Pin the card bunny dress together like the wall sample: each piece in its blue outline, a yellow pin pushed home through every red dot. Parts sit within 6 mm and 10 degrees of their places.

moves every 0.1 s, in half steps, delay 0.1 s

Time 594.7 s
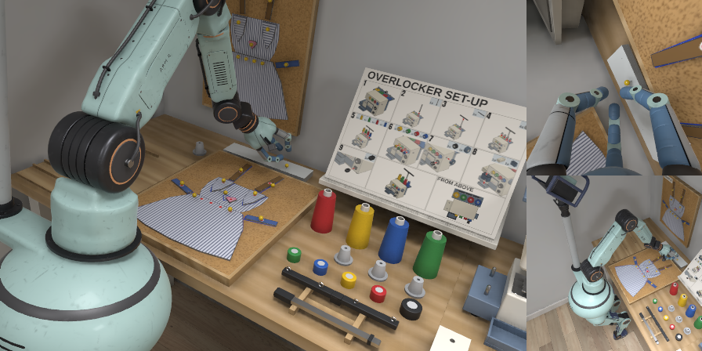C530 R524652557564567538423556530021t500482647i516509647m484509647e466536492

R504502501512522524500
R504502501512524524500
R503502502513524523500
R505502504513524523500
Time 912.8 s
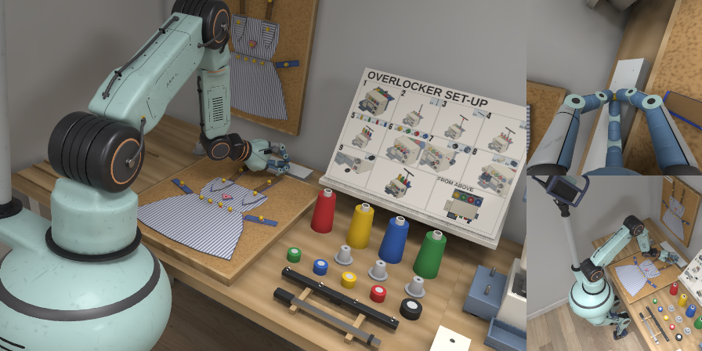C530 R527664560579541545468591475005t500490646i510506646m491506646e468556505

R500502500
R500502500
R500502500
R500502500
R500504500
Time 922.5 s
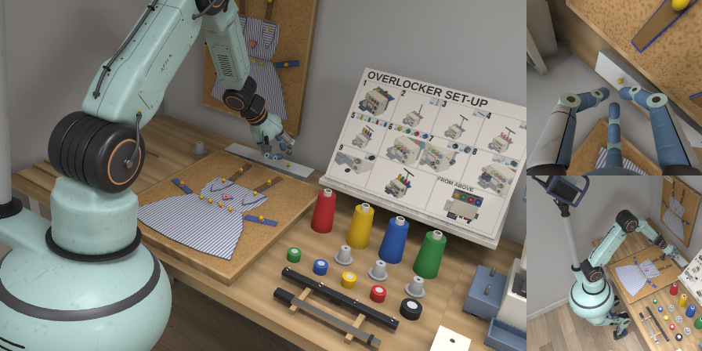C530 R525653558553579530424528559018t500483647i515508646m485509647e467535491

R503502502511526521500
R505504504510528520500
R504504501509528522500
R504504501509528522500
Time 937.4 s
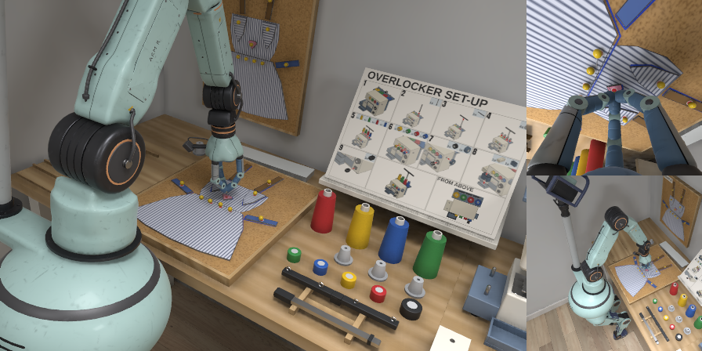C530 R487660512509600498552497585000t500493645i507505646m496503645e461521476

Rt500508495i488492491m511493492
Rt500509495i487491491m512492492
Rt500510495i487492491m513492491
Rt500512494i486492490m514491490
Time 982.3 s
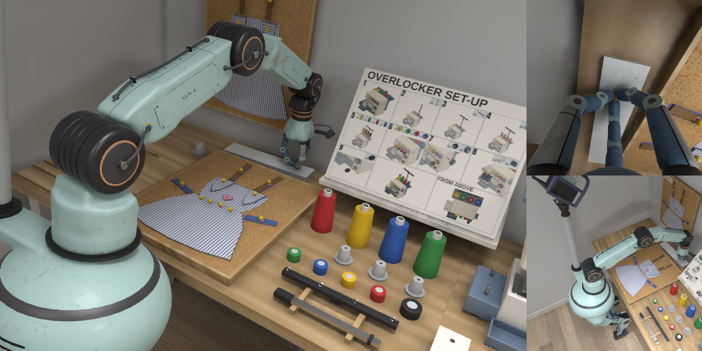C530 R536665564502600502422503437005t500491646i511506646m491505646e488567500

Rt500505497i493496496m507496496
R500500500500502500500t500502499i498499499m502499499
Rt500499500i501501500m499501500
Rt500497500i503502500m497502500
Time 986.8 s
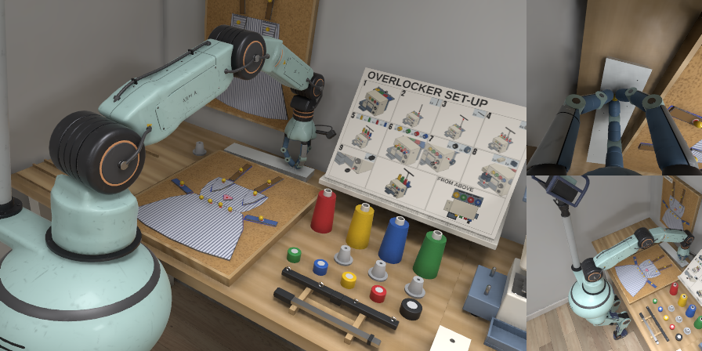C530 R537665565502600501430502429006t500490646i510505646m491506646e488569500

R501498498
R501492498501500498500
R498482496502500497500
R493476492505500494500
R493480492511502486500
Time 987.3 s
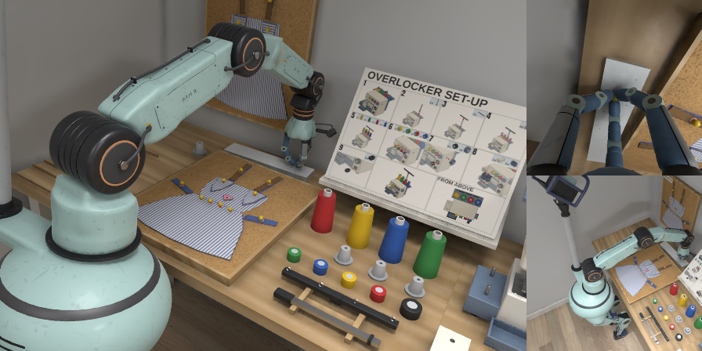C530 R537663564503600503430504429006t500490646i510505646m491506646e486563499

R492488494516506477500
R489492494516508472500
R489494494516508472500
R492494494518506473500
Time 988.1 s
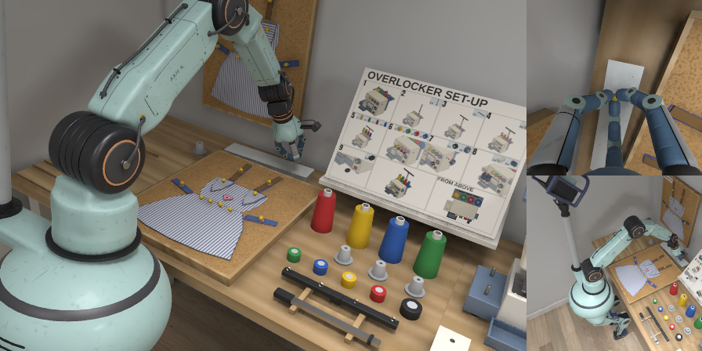C530 R535659562540588525433546442006t500490646i510505646m491506646e475543493

R492498497515506481500
R495498496513504483500
R496502495516504479500
R492504497520506475500
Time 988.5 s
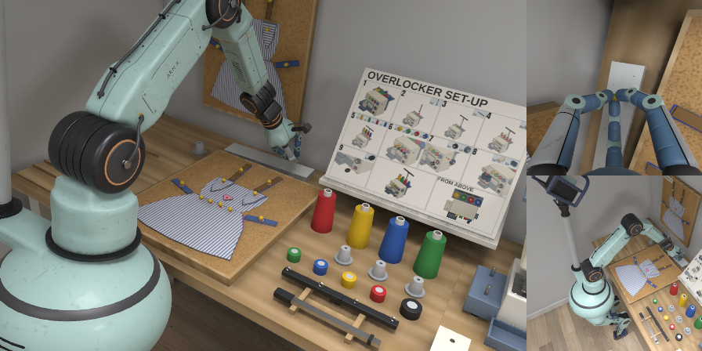C530 R533658561552579532439561449005t500490646i510505646m491506646e472541493

R491504498522506471500
R491504498524504473500
R491506498522504474500
R491508495522504474500
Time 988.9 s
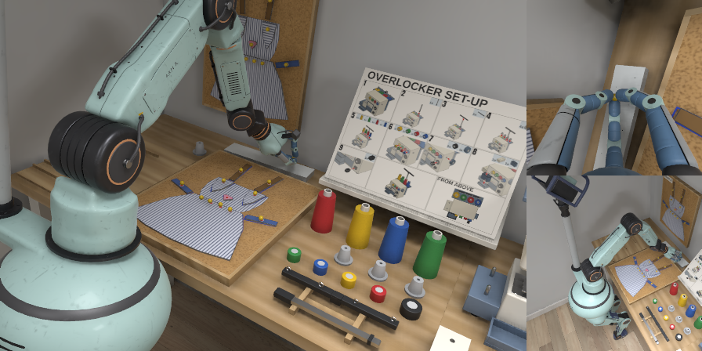C530 R532659561567561541451579463005t500490646i510505646m491506646e470545497

R491506495522504474500
R491506495522504474500
R494508495520502477500
R495506496516502482500
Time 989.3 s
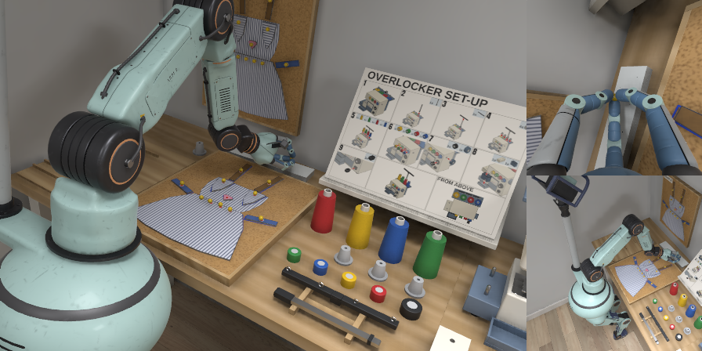C530 R530660560578540548466592478005t500490646i510505646m491506646e470553503

R497504498510502490500
hold
R500500500
hold
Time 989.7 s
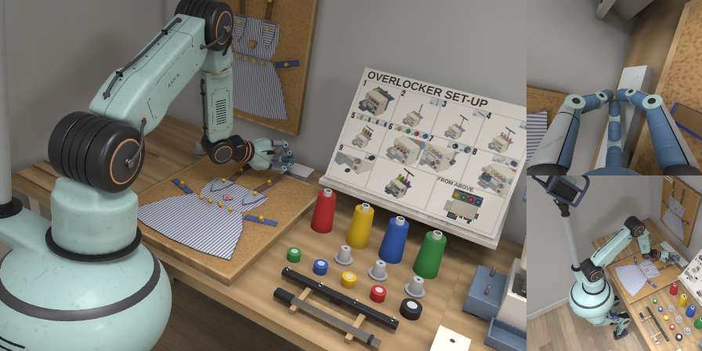C530 R529660560581532549472595484005t500490646i510505646m491506646e470556505

hold
R499506504497500500500
R498512506496500502500
hold
R499502502
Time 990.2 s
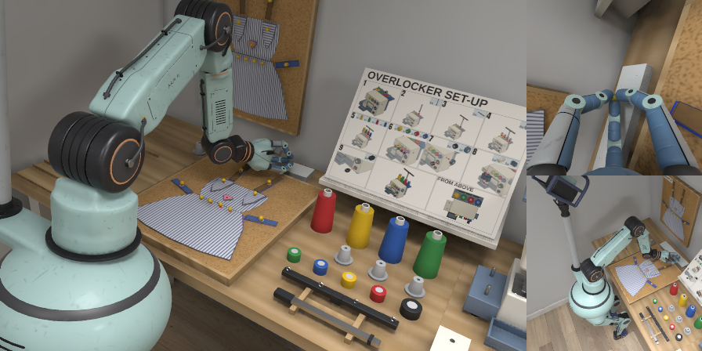C530 R529662560581534549471594483005t500490646i510505646m491506646e470557506

hold
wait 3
R498500499
hold
hold
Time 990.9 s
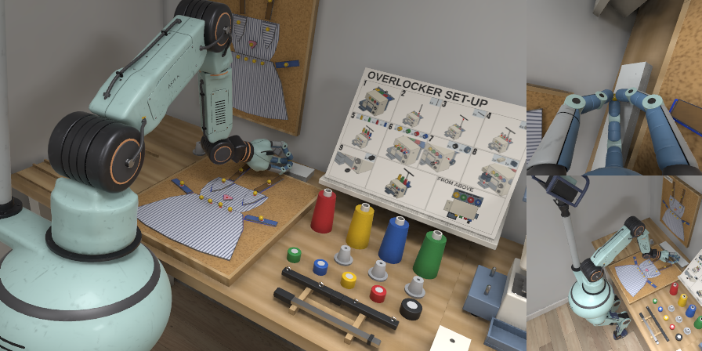C530 R529662560580534549471594482005t500490646i510505646m491506646e469557506

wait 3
R500502500
hold
R500502500
R500502500
hold
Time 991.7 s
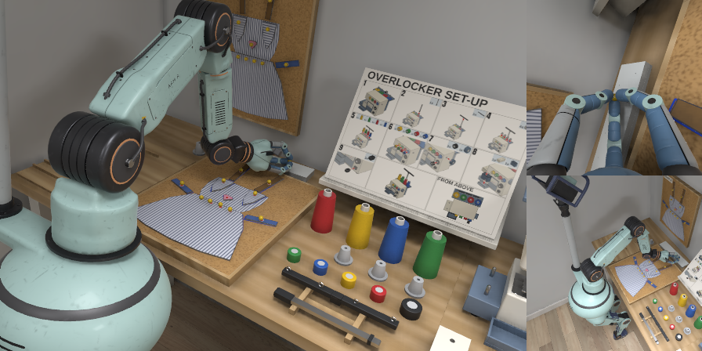C530 R529662560580534549471594482005t500490646i510505646m491506646e469558506

R500502500
R500504500
hold
R500502500
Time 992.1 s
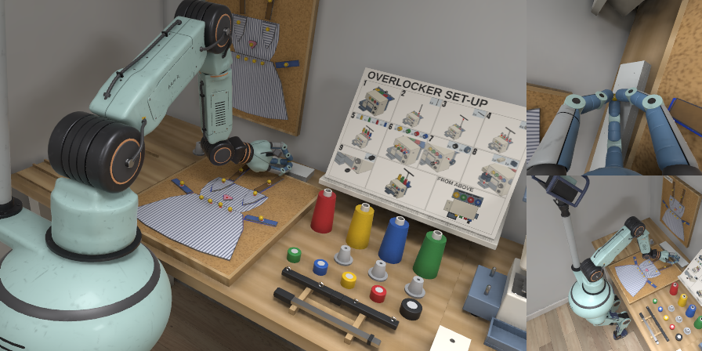C530 R529663560580534549471594482005t500490646i510505646m491506646e469558506

R500502500
R500504500
R500504500
R500504500
R500504500
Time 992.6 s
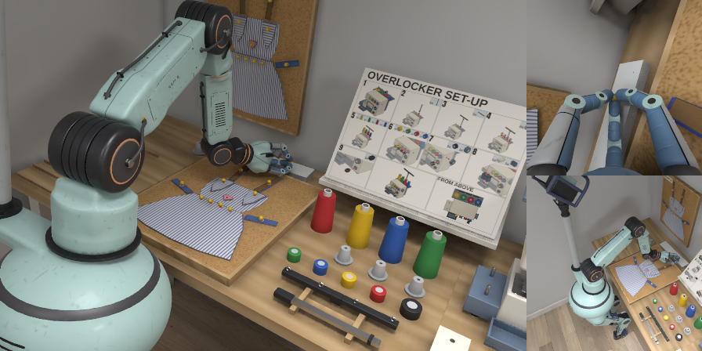C530 R529663560580534549471594482006t500490646i510505646m491506646e470559506

hold
hold
hold
R498500499496502505500
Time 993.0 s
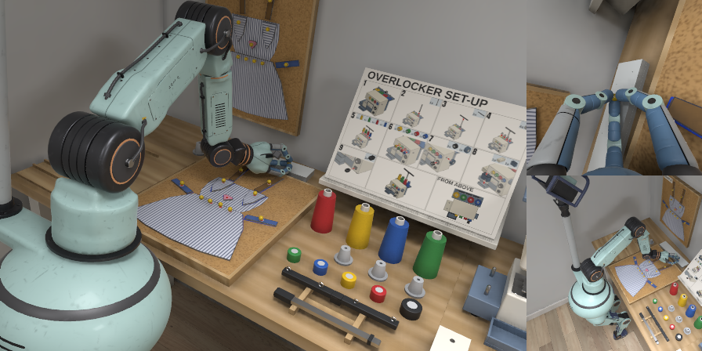C530 R529664560580534549471594482005t500490646i510505646m491506646e470559506

R497502500494502508500i491497496m508494495
R497502500493500510500
R498502499495500509500
R498500499498502506500
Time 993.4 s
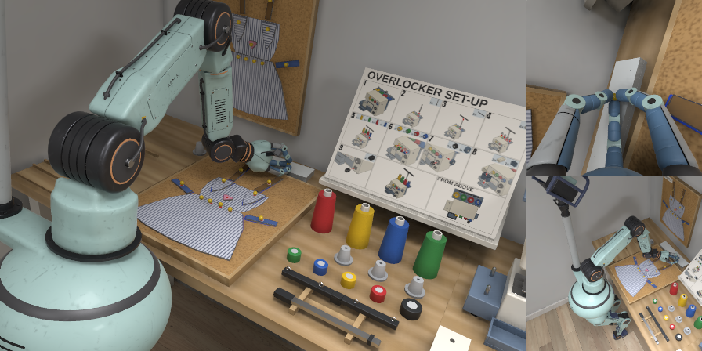C530 R528664560578541547465591479005t500490646i510506646m491505646e469556505

hold
R500500500499500502500
R500500500
hold
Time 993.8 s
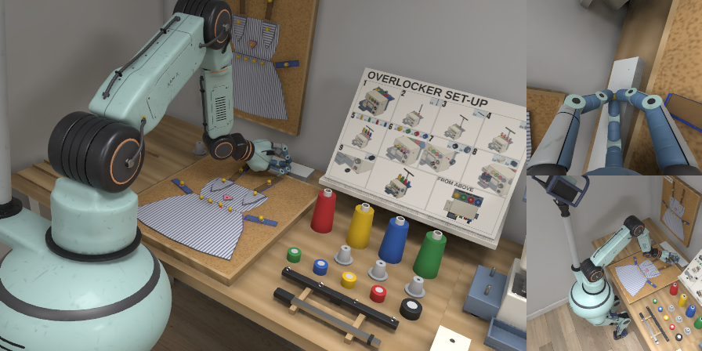C530 R528664560578542546464591478005t500490646i509506646m491505646e469555505

Ri492496495m508496496
Rt500504498i494497497m506497497
Rt500501499i498499499m502499499
R500498500t500499500i501501500m499500500
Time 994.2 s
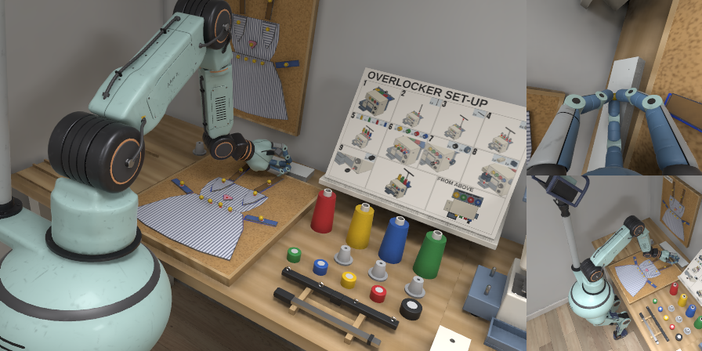C530 R528664560578542546464591478006t500489646i510506646m491505646e469555505

Rt500497500i503502500m497502500
R498498499t500495500i504503500m496502500
R494494495
R486484492i503502500
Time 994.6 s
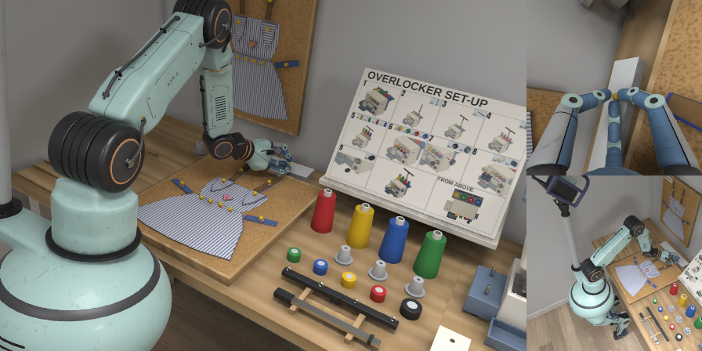C530 R528664560578543546464591478014t500485646i513508646m487507646e469555504

R483468489
R481454488m499501500
R483448492504504505500i500500501
R488450493509506512500m499501501
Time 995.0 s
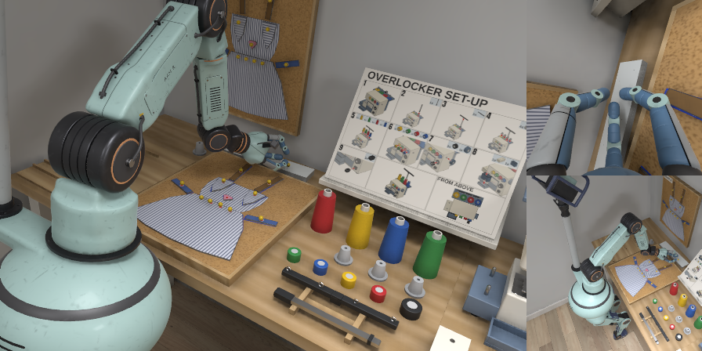C530 R524655558578543546462590480017t500484646i515509646m486508646e465546500

R495468496513510520500t500499501
R502488501516514525500
R505500504518518526500
R505502504518518526500
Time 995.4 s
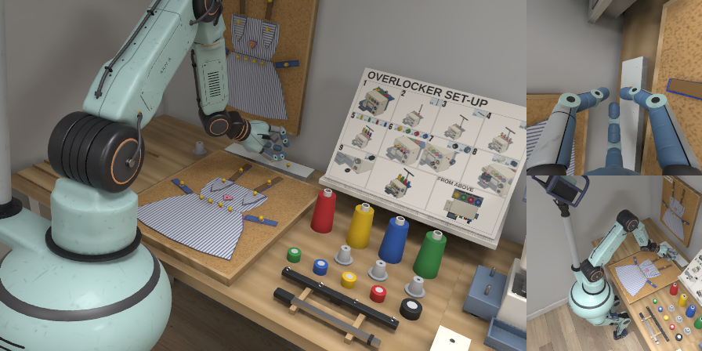C530 R523651557574551543446584494018t500483647i514509647m485508647e464540496

R503502502518518526500
R503502502518518526500
R503502502516518525500
R504502501515520527500
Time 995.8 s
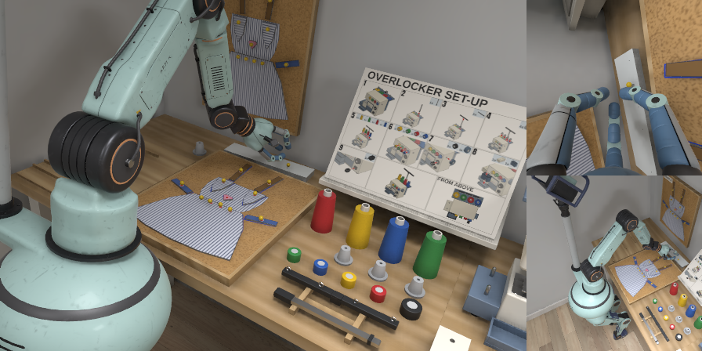C530 R524651558569560541431571513018t500483647i514509647m485508647e465538494

R504502501515522527500
R503502502514522524500
R503502502514520524500
R504502501514522524500
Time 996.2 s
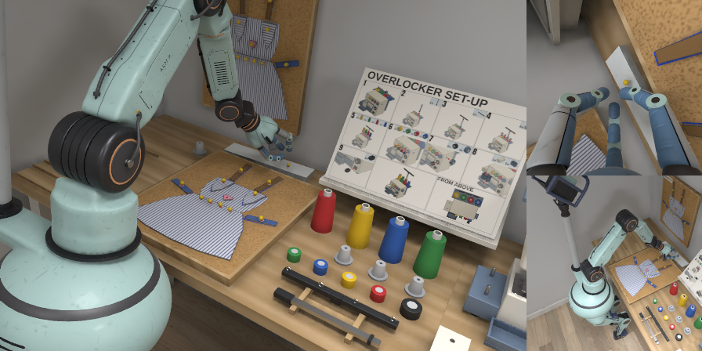C530 R525652558563568537423555532018t500483647i514509647m485508647e466536492

R506502502512524524500
R504502501512524524500
R503502502512524524500
R503502502510524523500
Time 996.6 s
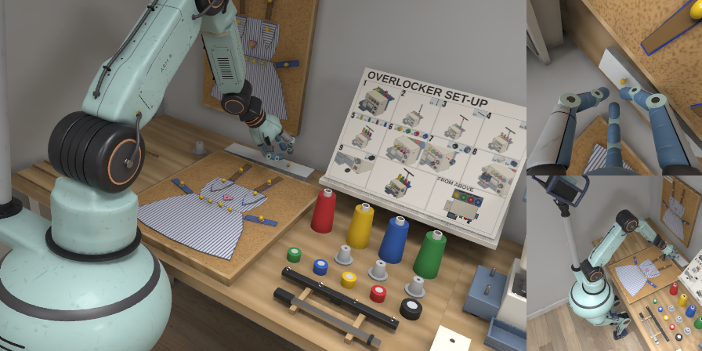C530 R525653558557576533422536551018t500483647i514509647m485508647e467536491

R503502502511524521500
R504504501511526521500
R504504501509528522500
R505502504509528522500
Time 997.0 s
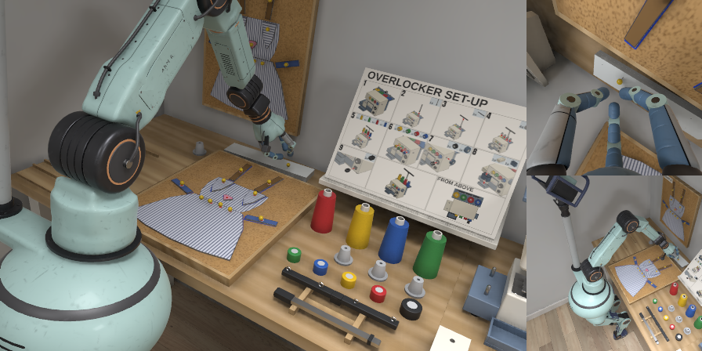C530 R526654559550582528429520568018t500483647i514509647m485508647e469536491

R503502502509528522500
R503504502509528522500
R503504502507528520500
R504502501507528520500
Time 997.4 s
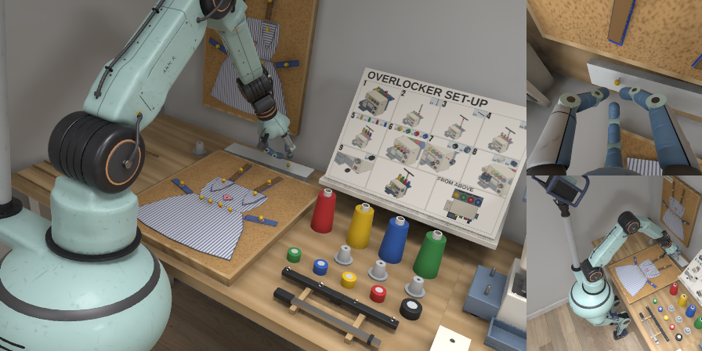C530 R527654559542588524443505582018t500483647i514509647m485508647e470537491

R504502501507530520500
R503502502505530519500
R503504502503530520500
R503504502503530520500
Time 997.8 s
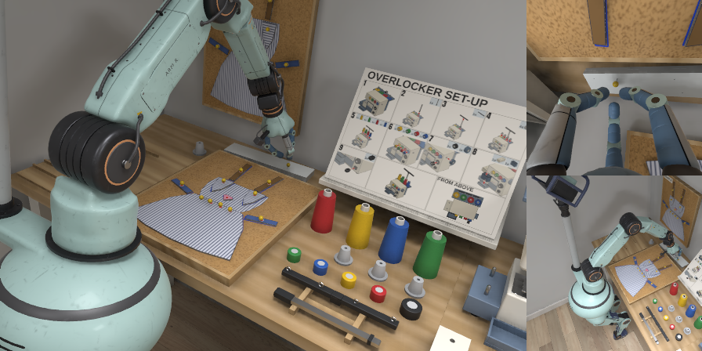C530 R528655560533592519463494593018t500483647i514509647m485508647e473540492

R503502502504532518500
R503502502504532518500
R503504502502530517500
R505504504501532516500
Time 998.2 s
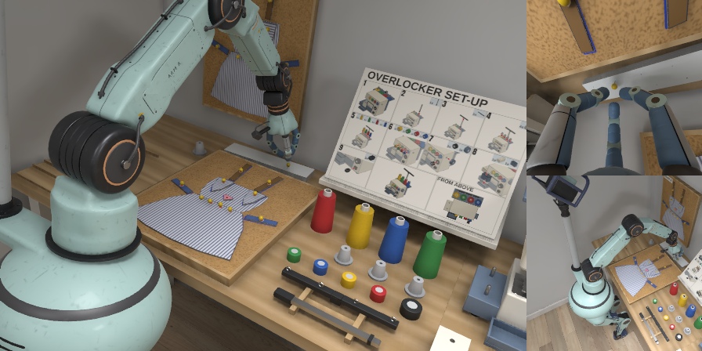C530 R528656560524596514487489599018t500483647i514509647m485508647e475543493

R506502502501532516500
R504502501499532517500
R505502504498532516500
R505504504496532515500
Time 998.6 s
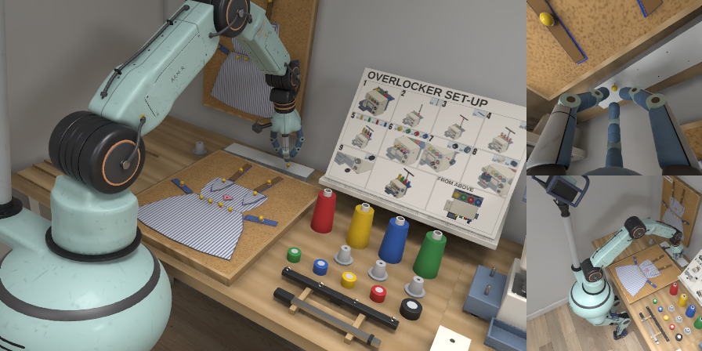C530 R529656560515598509513489599018t500483647i514509647m485508647e478547494

R505502504497532513500
R504502501497532513500
R504502501496532515500
R504504501495530514500
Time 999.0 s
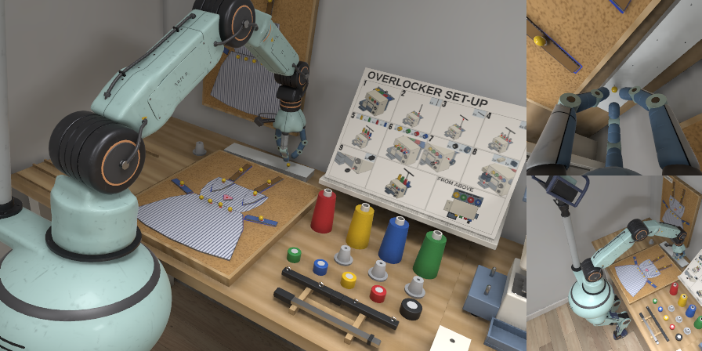C530 R529657561506600503538495592018t500483647i514509647m485508647e482553496

R505504504495526509500
R503504502497520508500
R502500501499512504500
R500500500
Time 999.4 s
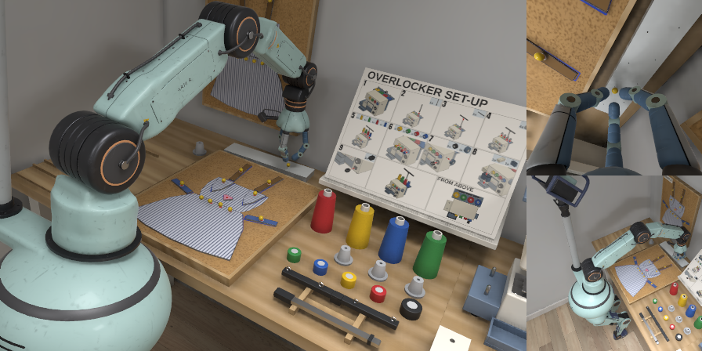C530 R530657561500600500552500586018t500483647i514509647m485508647e484557497

hold
hold
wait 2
R502512501
R503524502
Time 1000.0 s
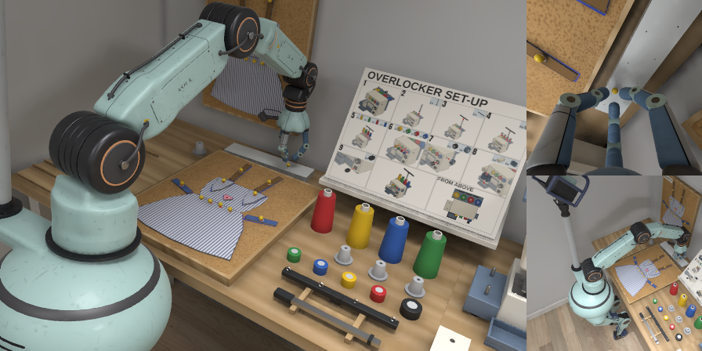C530 R530658561500600501552499585018t500483647i514509647m485508647e484557497

R503528502497500500500
R503524502
R502514501
hold
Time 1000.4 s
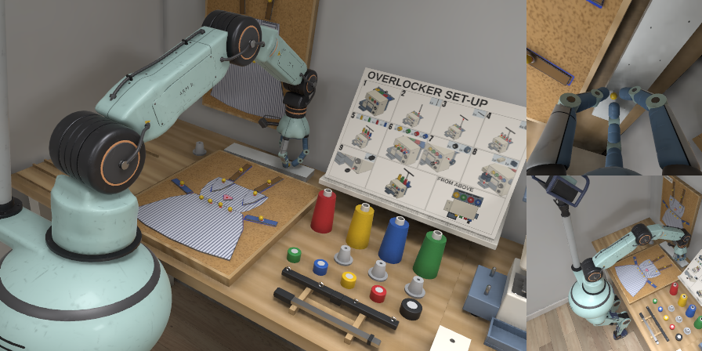C530 R531663562500600499552500585018t500483647i514509647m485508647e485561499

hold
hold
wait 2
R499500502
hold
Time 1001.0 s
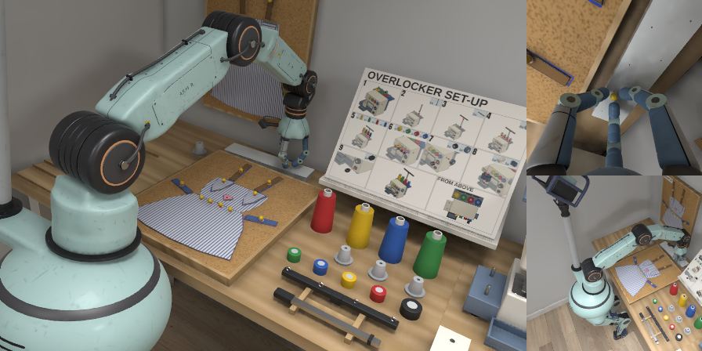C530 R531663562500600499552500585018t500483647i514509647m485508647e485561499

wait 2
Rt500506500i495497500m505497500
hold
Rt500506500i495496500m505497500
Rt500506500i495496500m505497500
